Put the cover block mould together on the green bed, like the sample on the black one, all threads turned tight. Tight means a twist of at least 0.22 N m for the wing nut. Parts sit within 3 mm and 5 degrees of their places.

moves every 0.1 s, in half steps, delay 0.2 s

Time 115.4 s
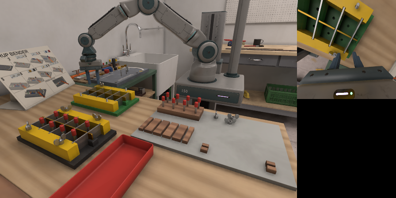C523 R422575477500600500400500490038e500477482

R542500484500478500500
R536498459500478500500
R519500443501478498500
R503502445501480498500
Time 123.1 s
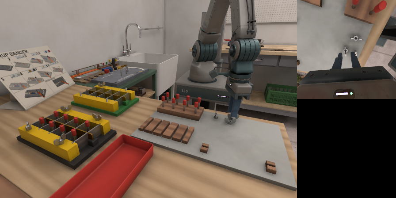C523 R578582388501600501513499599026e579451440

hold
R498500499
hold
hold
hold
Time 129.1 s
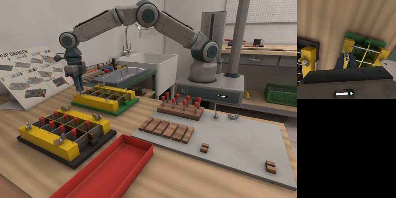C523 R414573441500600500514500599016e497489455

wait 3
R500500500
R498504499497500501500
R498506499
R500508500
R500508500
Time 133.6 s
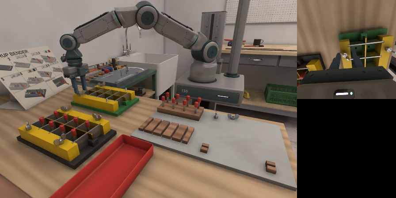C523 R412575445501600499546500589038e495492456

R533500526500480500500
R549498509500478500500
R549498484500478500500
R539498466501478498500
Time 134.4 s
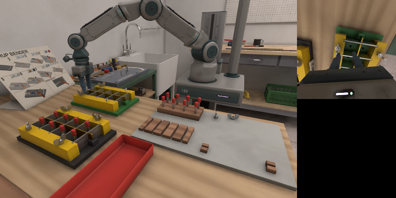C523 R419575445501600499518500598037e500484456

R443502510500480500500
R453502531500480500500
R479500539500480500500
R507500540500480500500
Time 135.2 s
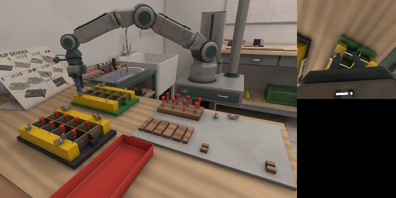C523 R413575451501600499489501599038e496488462

R514500461500478500500
R486502455501478498500
R464500460501478498500
R447502472500478500500
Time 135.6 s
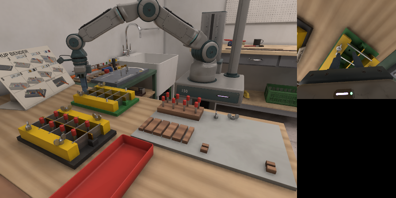C523 R416575446501600500474500596037e498486460

R444502494499480502500
R452502519500480500500
R477500535500480500500
R502500544500480500500
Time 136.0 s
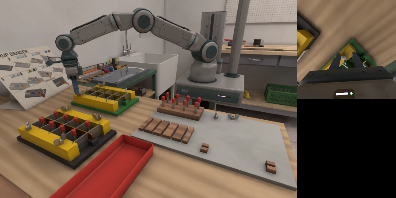C523 R407575443501600500459500591038e491499460

R527498542500480500500
R543498529500478500500
R548498507500478500500
R540498483500478500500
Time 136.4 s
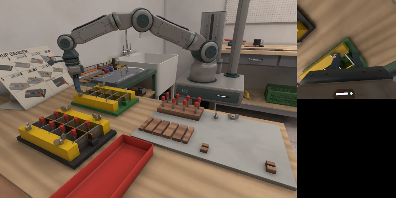C523 R410575451501600500446501584038e493492464

R516500461501478498500
R494502448501478498500
R471500450500480500500
R456502461500478500500
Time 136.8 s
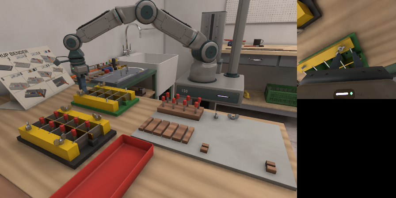C523 R414575445501600501434500575037e495489462

R470506480500484500500
R514516500
R541514508
R530510505499500502500
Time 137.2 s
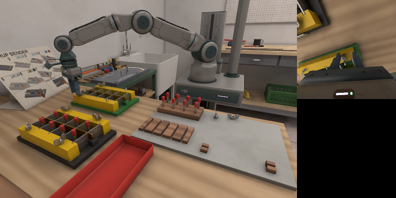C523 R410577440501600501426500567038e492495460

hold
hold
R500500500
hold
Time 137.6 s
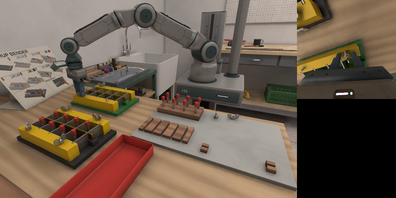C523 R414578441501600500426500567038e494491460

hold
R500500500500500500462
hold
hold
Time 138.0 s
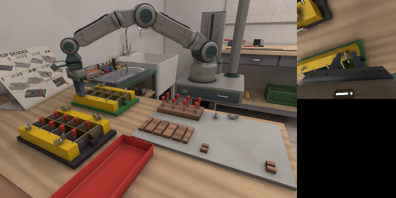C523 R414578441501600500426500567036e494491460

hold
R503500499500518500500
R503500499500552500500
R503500499500580500500
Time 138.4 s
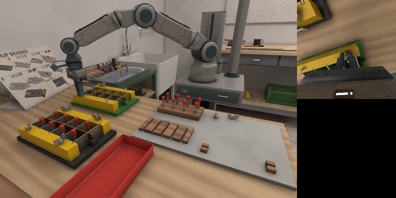C523 R413578441501600500429500570015e494491460

R503500499500592500500
R503500499502594501500
R503500499502592501500
R503500499502592501500
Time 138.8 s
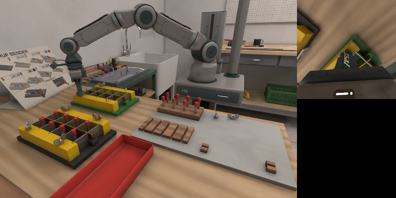C523 R413578441501600500480500598015e495492457

R503500499502592501500
R503500499502592501500
R503498499502592501500
R501498498500594500500
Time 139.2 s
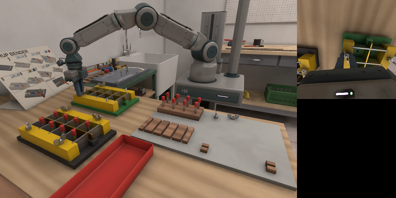C523 R413578441501600500543499590015e496492453

R500498500500594500500
R500498500502580501500
R500500500500486500500
hold
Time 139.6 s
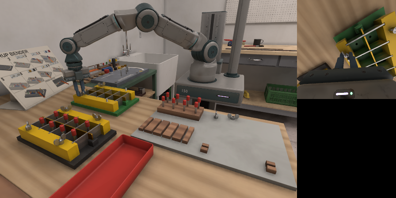C523 R414578441501600500587499550016e497494450

hold
hold
hold
R500500500500500500511
hold
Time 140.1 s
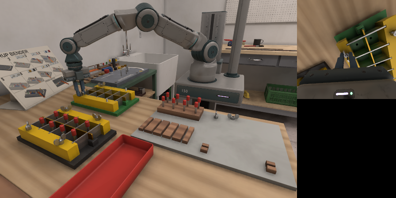C523 R414578441501600500576500565015e497493451

hold
hold
R500498500
R500484500
R503466499
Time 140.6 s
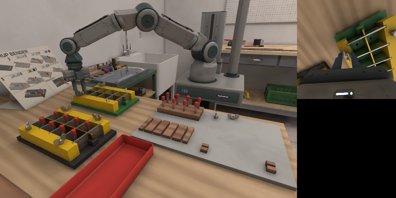C523 R414578441501600500576500565026e497493451

R514450497
R532446492500498500500
R561456483500496500500
R591474474500494500500
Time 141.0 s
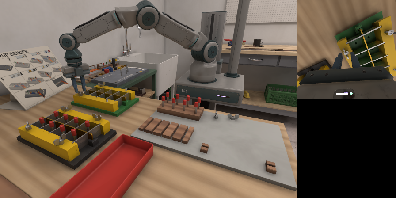C523 R415571441501600500576500565026e500487451

R609488469501492498500
R614496469501490498500
R612500471500488500500
R612502471500488500500
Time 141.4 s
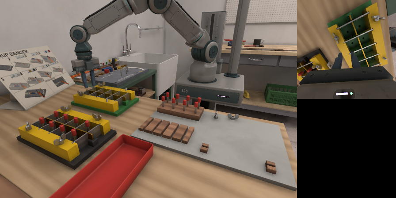C523 R434566436501600500573499568026e515471447

R612502468500488500500
R612502468501488498500
R612502468501488498500
R612502468499488497500
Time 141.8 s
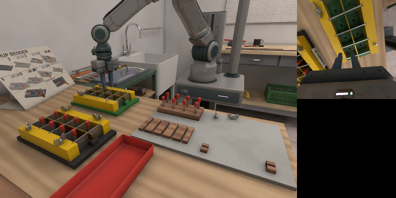C523 R457567430500600500567500574026e531459447

R612502468498488499500
R611500470500488500500
R614500469500488500500
R612502468501488498500
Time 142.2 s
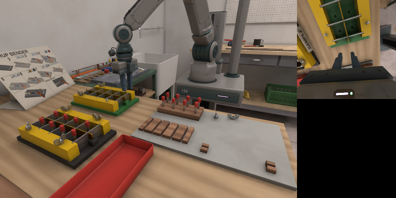C523 R480567424500600500560500580026e545452450

R611502470501488498500
R611502470500488500500
R614502469498488499500
R612502468498486499500
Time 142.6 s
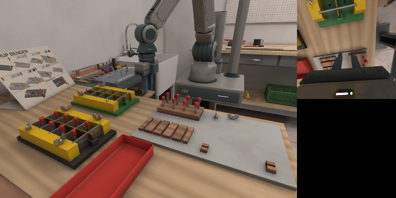C523 R503567418500600501553499585026e557447454

R610500467500486500500
R611500470500488500500
R612502468501488498500
R611502470501488498500
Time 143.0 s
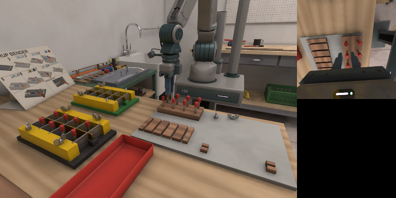C523 R526568412500600500545500589026e565444458

R612502468500488500500
R612500468498488499500
R611502470498488499500
R609504469501488498500
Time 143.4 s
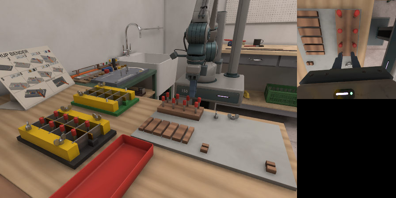C523 R550568406500600500537500593026e572443460

R611510470500490500500
R606518469500492500500
R586538475498494499500
R563554481
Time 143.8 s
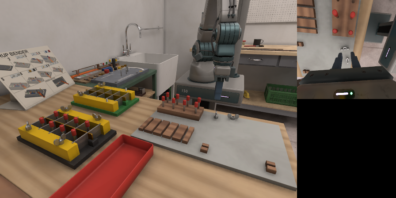C523 R572570400500600500530500595026e578444456

R533556490
R512544496
R500526500
hold
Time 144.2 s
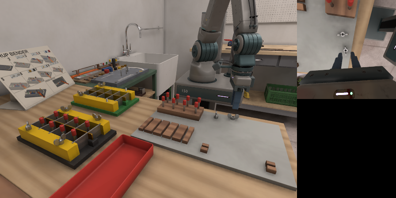C523 R584580397500600500528500596026e582448446

hold
hold
hold
hold
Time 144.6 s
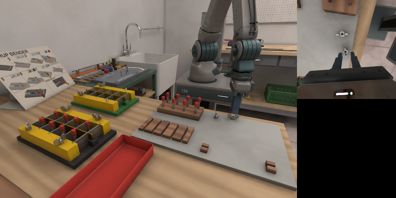C523 R584582397500600500528500596026e582449444

hold
R498514499
R498530496
R498540496
R499538497
R498524499
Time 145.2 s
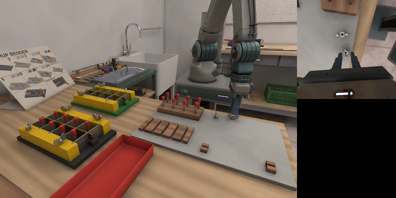C523 R583586396500600500528500596026e582451440

R498510499
R500502500
hold
hold
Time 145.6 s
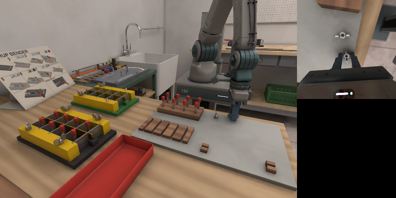C523 R583590396500600500528500596026e582453437

hold
R500500500500498500473
hold
hold
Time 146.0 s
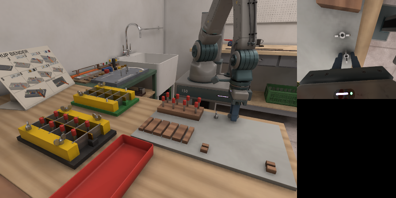C523 R583590396500600500528500596016e582453437

hold
R500496500
R500482500
R497462501
R489432505
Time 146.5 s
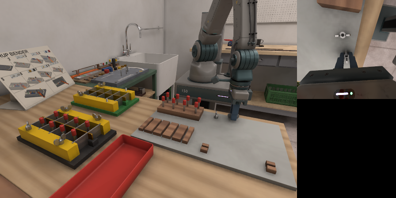C523 R583589396500600500527500596016e582452438

R477410513
R451412527
R426430540
R409458548
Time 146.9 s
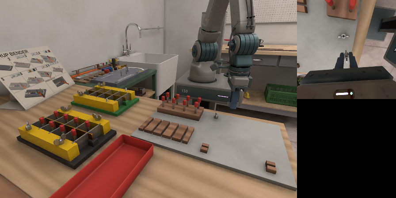C523 R578573398500600500527500596016e579445453

R400480554
R396494556502502501500
R394498555
R396498556
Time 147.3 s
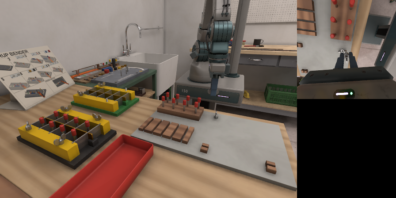C523 R558567409501600500528500596016e573442465

R396498556
R394496555
R394496555
R394496555
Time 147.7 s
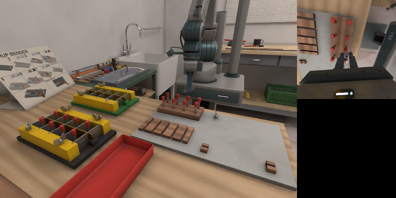C523 R534566421501600500528500596016e569441468

R396496556
R396498556
R395498553500500500500
R394496555
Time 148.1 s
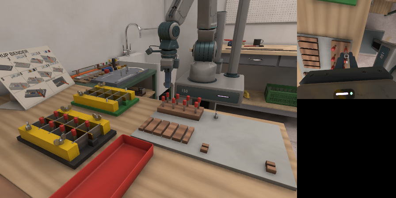C523 R515566431500600500528500596016e563442467

R396496556
R396496556
R397496554
R394498555
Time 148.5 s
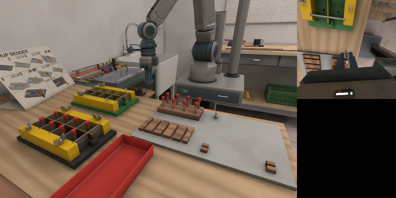C523 R493565442501600500528500596016e553445463

R399504556
R413516545
R435526534
R464534519
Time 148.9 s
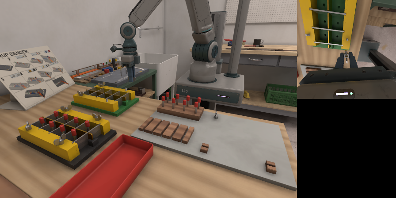C523 R473566452501600499528500596016e540450459

R487536506
R498526499
hold
hold
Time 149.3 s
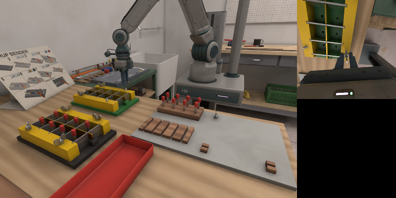C523 R468573455500600500528500596016e533454457

hold
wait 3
R500502500
hold
R502504501
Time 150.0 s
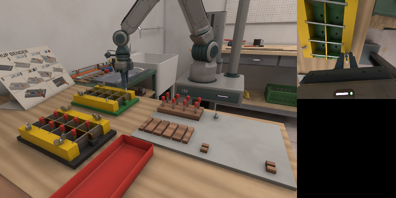C523 R468573455500600500528500596016e533454457

R502506501
R502510501
R500512500
R500512500
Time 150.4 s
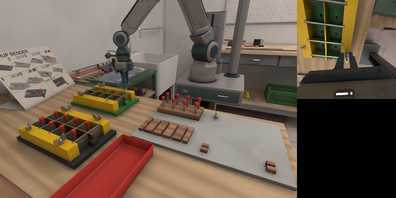C523 R468574455500600500528500596016e532455457

R501512498
R501514498
R501510498
R500506500
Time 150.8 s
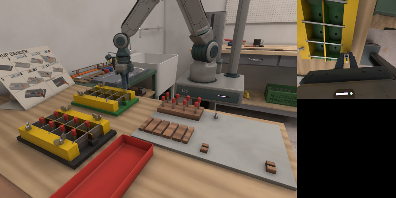C523 R468576455500600500528500596016e531456456

hold
hold
R503502499500546500500
R503502499500594500500
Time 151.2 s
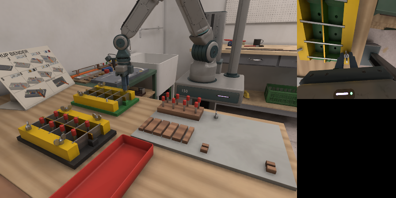C523 R468577455500600500528500596016e530456456

R503502499500618500500
R503502499500612500500
R503500499500574500500
hold
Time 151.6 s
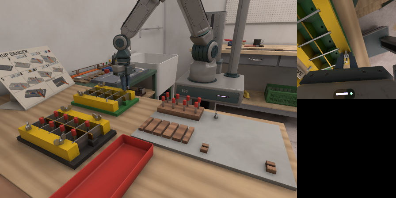C523 R468577455500600500583500555016e532458450

hold
hold
R500500500
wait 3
R500500500500500500522
hold
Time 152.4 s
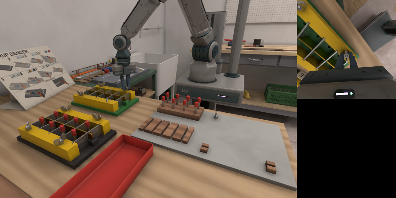C523 R468577455500600500590500544016e532458448

hold
hold
R502496501
R508486503
R510480514500498500500
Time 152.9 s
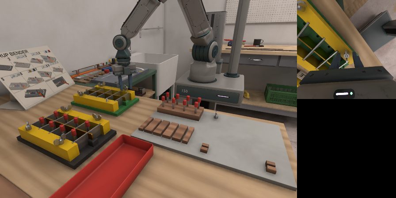C523 R468577455500600500590500544038e532458449

R504486534500490500500
R503496547500482500500
R516502542500478500500
R533500519500478500500
